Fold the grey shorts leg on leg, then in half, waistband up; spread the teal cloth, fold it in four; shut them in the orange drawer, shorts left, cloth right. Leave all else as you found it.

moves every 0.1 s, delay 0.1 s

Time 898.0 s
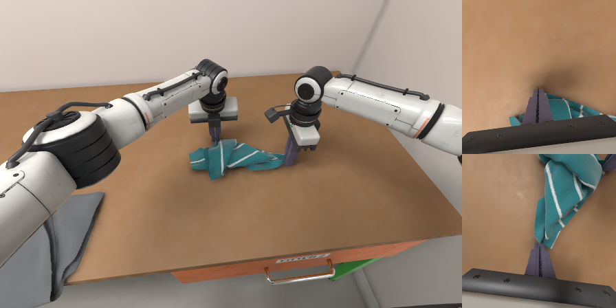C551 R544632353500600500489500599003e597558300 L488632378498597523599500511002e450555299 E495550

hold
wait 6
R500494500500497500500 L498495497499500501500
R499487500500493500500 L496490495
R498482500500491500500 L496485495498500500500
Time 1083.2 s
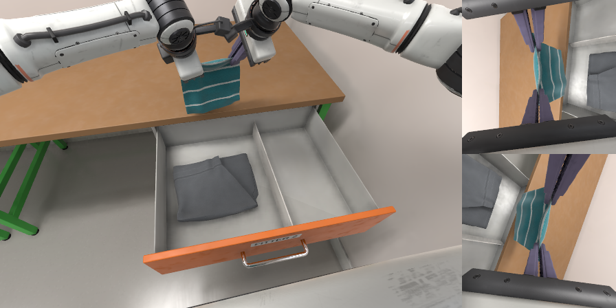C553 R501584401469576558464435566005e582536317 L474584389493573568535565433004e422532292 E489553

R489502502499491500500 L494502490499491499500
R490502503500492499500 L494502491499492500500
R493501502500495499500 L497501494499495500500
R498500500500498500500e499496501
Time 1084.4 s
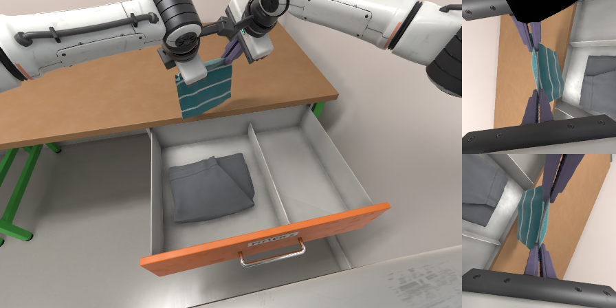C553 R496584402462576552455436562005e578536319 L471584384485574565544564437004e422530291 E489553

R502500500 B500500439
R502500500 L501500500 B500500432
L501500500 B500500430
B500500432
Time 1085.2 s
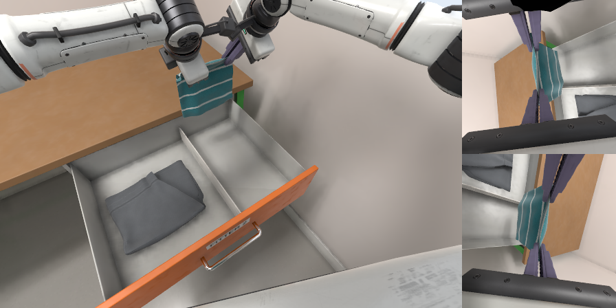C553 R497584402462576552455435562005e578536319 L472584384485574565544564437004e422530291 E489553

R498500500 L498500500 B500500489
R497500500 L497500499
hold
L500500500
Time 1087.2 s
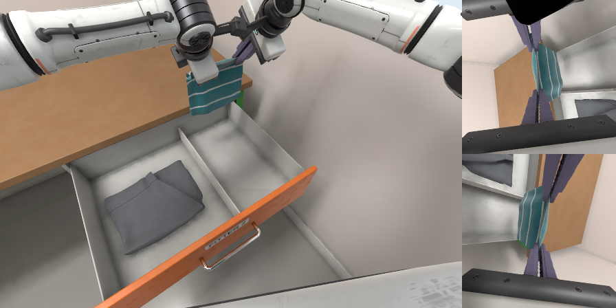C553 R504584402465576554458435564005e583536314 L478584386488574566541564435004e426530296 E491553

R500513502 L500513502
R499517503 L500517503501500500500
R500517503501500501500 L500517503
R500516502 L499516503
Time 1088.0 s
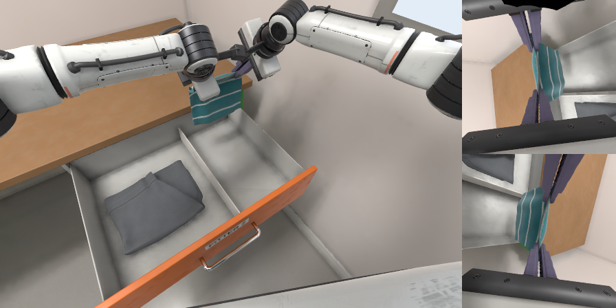C553 R504597404464576555459434563005e582543314 L478598388487573567541565436004e428537297 E491553

R499520502 L500520503
R499522502500500501500 L500522503
R500523502 L500523502501500501500e505509500
R500523502501500501500e496510500 L499523502
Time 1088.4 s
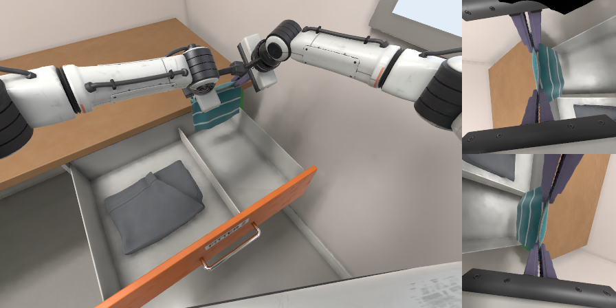C553 R504607405464575556459434563005e580547314 L478607389487573567541566437004e429543297 E491553

R499524502e495508500 L499523502
R499526502 L499526501
R499528502 L499528501
R499528502 L499529502
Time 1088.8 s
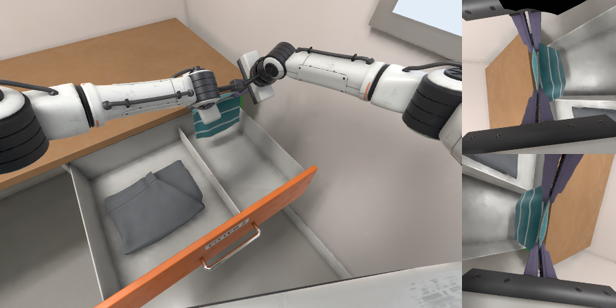C553 R503616406463574556460433562005e578552313 L478616390486572568540567437004e432547297 E491553

R499529501 L499529501
R499529501 L500528501
R501527500 L500527500
R502525497499500499500 L501526497499500499500
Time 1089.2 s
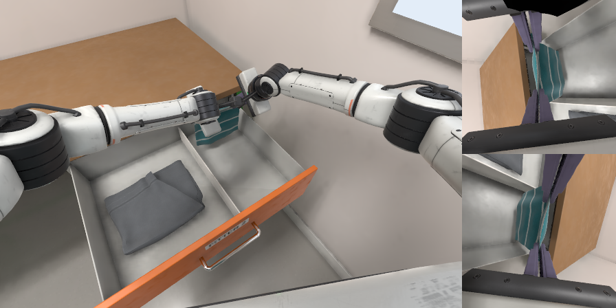C553 R503629407463574556460433562005e574558312 L477628390486572568541567438004e435555296 E491553

R505524493498500498500 L504523493
R508522486497501498500 L509521486497500498500e504507498
R512520481496500498500 L513520481496500497500
R514519480495500497500 L514520480495500497500
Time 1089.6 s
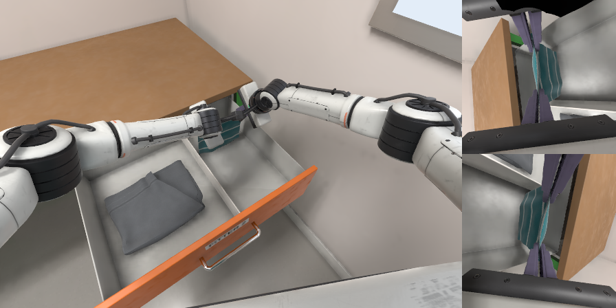C553 R505640402465577554458436564005e573563311 L480640386488574566542564436004e437560294 E491553

R513521480494500497500 L512521480494500497500
R511521481494500497500 L511520482494501497500
R511520482495500496500 L511520482495501496500
R511519483495500496500 L512519483495500496500
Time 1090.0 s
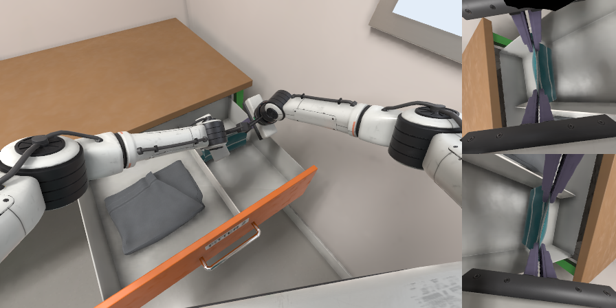C553 R511649394469582548455443569005e578565309 L485649378492580560544557431004e438564293 E491553

R511518484495500497500e504500499 L511518484495500497500
R511517484495500497500e503500499 L511517484495500497500
R510516485495500497500 L510516484495500497500
R509516485495500497500 L509516485495500497500
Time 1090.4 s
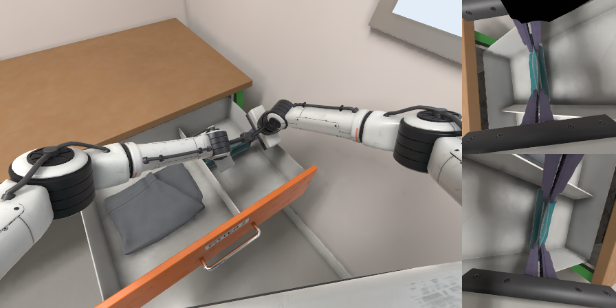C553 R516657387473587542453450573005e580566308 L490657371496584554547549427004e440568291 E491553

R509515486495500497500 L509515486496500497500
R509514486496500497500 L509514486496500498500
R509513486496500498500 L509513487497500498500
R508512487496500498500 L508513487497500498500
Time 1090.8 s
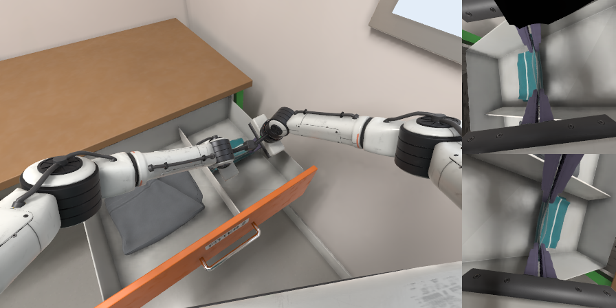C553 R520663381477590536451457576005e581568307 L494663365499587549549543424004e441571290 E491553

R508512488496500498500 L508512488496500498500
R507512488497500498500 L507511489496500498500
R508511488497500498500 L507511488497500498500e502503499
R507511488497500498500 L507511488497500497500e502503499
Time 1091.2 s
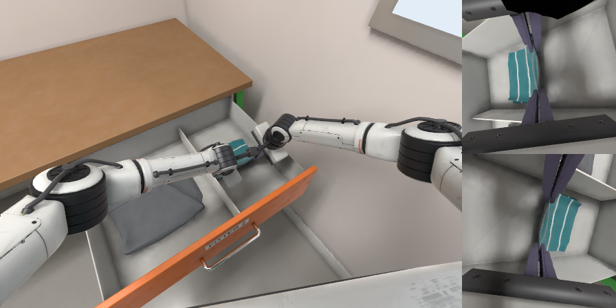C553 R523669375479593532450462578005e582569306 L497669359502590544550538422004e443574288 E491553

R506510490497500498500 L507509490497500498500
R504506494 L504506494
R502502497499500499500
hold
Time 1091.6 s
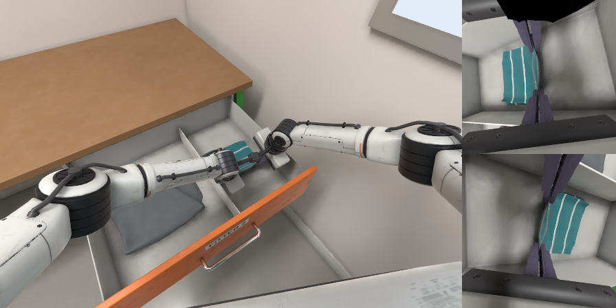C553 R525672372481594529449466579005e583571305 L499672356503591542551534421004e444575288 E491553

L500500500
hold
R501502499 L501502498499500499500
R502503497499500499500 L502503496
R503504496498500499500 L502504496499500499500
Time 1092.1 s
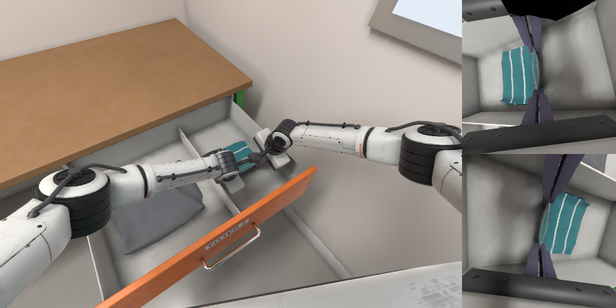C553 R526672372482594528449466579005e583571305 L500672355504591541551533421004e444576287 E491553

R502504496 L503504496498500499500
R502504496499500499500 L503504496498500499500
R502504496498500499500 L503504495498500499500
R502504496498500499500 L503504495
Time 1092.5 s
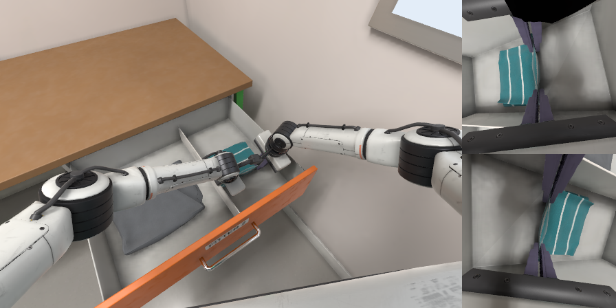C553 R527674370483595526448469580005e583571305 L501674354505592539552531420004e445577287 E491553

R502504496 L502504496499500499500
R502503497499500499500 L501503498499500499500
L500501499
hold
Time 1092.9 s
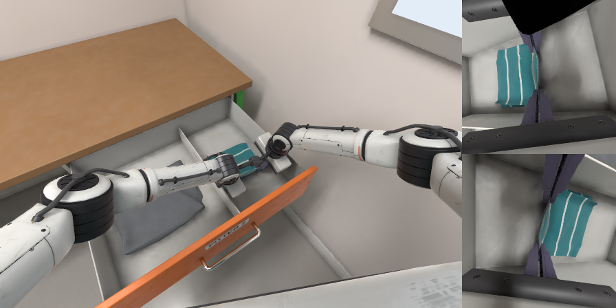C553 R527676369484596525448471580005e582572305 L502675352506592538552529420004e445577286 E491553

hold
hold
R501499499498500499510 L501500498498500499510
R502499497497500498516 L503500496496500498516
R503498496496500498500 L503500496496500497500
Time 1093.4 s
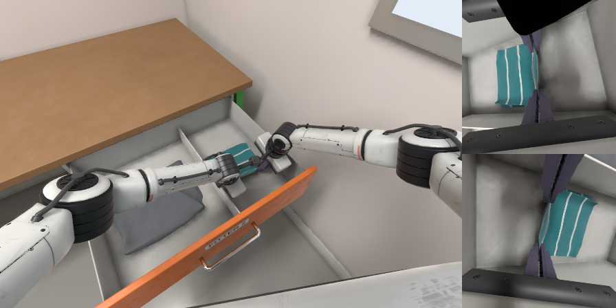C553 R528675368484596523448472580005e582572305 L502675352507593537552528420004e445577286 E491553

R504499495496500497526 L503500496496500497527
R503499496496501497500 L502499496496500497500
R502499496496501497517 L503499496496500497512
R502498496496500497500 L503499496496500498500
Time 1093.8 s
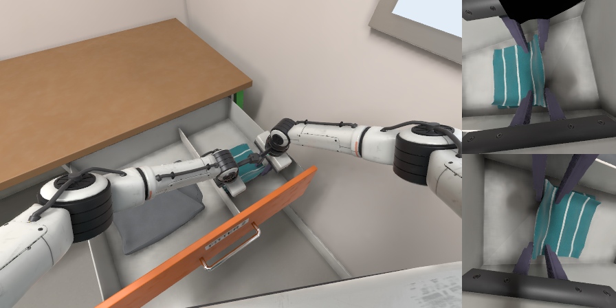C553 R529675367488597519447477582031e580571306 L503675350510594532553522418031e444577286 E491553

R502498496496500498500 L502499496496500498500
R502499498
hold
L501500500
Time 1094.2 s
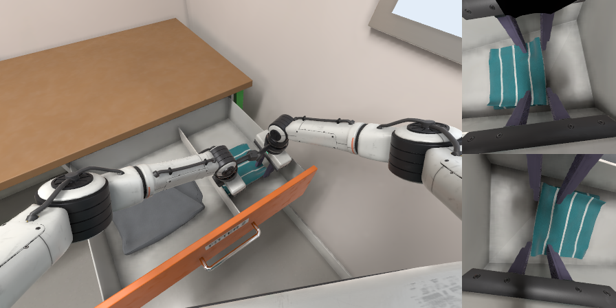C553 R530674365491599513447484583041e579570307 L504675349513595527554516417041e444577286 E491553

hold
R501500499499500499500 L501500499
R504500494497500498500 L503500494497500498500
R507500489495499496500 L507500489494500496500
R509501487493499495500 L508500487493500496500
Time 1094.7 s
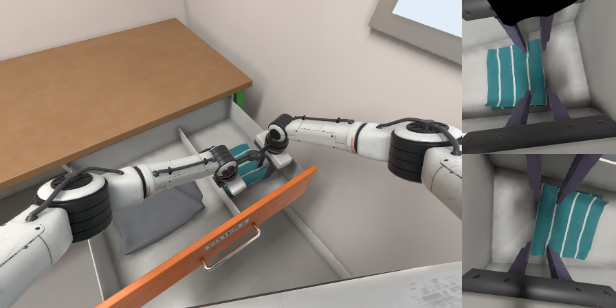C553 R531674363493599510446488584041e578570307 L505675347515596524554512417041e444577286 E491553

R507500488493500495500 L507499488493501496500
R505498492494500496500 L505498492495501496500
R502497496496500497500 L502496497496500497500
R501493499498500499500 L501492499
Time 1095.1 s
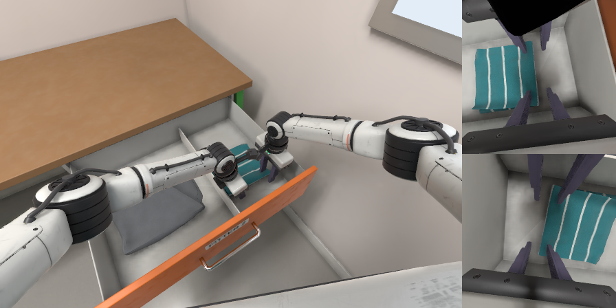C553 R534674359499600502445498584041e576570307 L508674343521597516554502416041e443578286 E491553

R500488500 L500487501
R499483501e506488505 L499482502
R498480502 L499480502
R498479503 L498479503e491487507
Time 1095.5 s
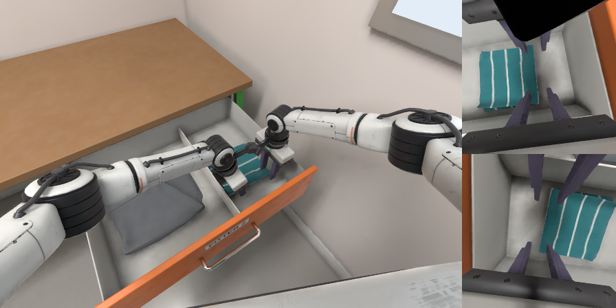C553 R534668359500600500445500584041e577567309 L508668343522597514554500416041e441576287 E491553

R498479503 L498479503
R498480504501500501500 L498480504502500501500
R497481504503500502500 L497482504503500502500
R497481505503500502500 L497482505503500502500
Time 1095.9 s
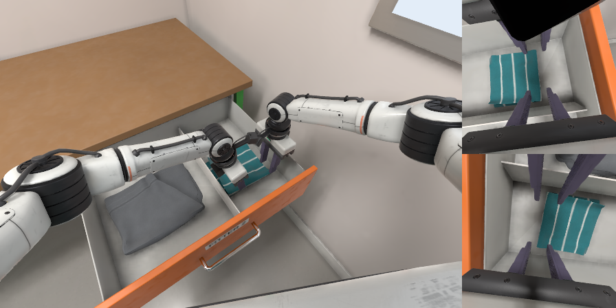C553 R533659361499600502445498584041e580562310 L507659345521596516554502416041e437571290 E491553

R496482506503500502500 L496482506503500502500
R496484506503500502500 L496483506503500502500
R496484506503500502500 L496484506503500502500
R496484506503500502500 L496484506503500502500
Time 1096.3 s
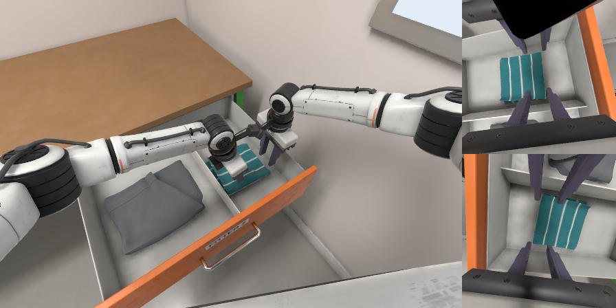C553 R531651363496600507445492583041e584558310 L505651347518596521554508416041e434567291 E491553

R496485506503500502500 L496486506502500502500
R496487507502500502500 L496487507502500502500
R496488506502500502500 L496488506502500502500
R497489506502500501500 L496488506503500502500
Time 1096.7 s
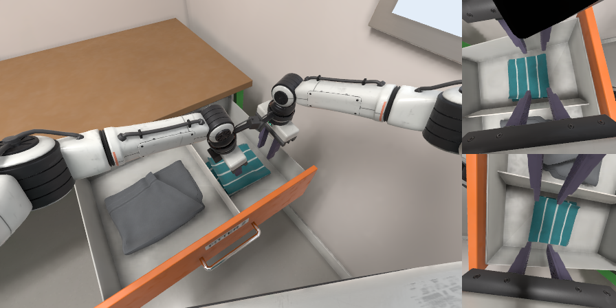C553 R529645366493599511446487583041e587556310 L503645350515596524554513417041e432564293 E491553

R497489506502500501500 L497489506
R496490505502500501500e500493502 L497490505502500501500
R497491505502500501500 L497491505
R498495503 L498495503501500501500e499493502
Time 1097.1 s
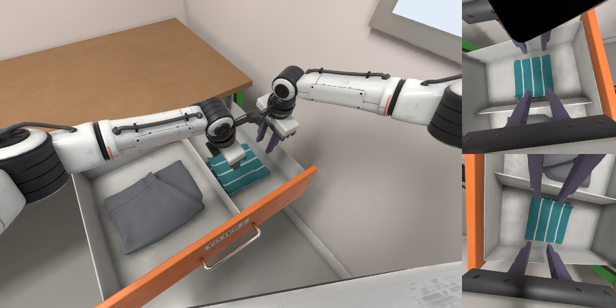C553 R528641368492599513446484583041e587553310 L502641352513595527553516417041e431561293 E491553

hold
R500500500
hold
R500498500500500500509 L499498499500500500496
R501487498 L496490493499500499500
